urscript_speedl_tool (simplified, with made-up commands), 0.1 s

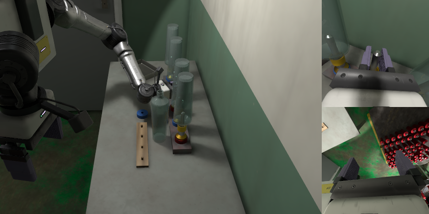R -208 375 382, 0 100 0, -15 0 -99, 94. L 99 754 1215, 92 0 40, 40 0 -92, 23. Base. Camera 915, 1 59 81, 100 -2 0

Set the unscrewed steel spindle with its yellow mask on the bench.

right: speedl(in_tool([0.000, 0.000, 0.000, 0.00, 0.00, 0.00]), a=5)
right: rq_move(0)
left: speedl(in_tool([-0.001, 0.002, -0.002, -0.16, -0.01, 0.01]), a=5)
left: rq_move(174)
set_base([0.000, 0.000, 0.00])
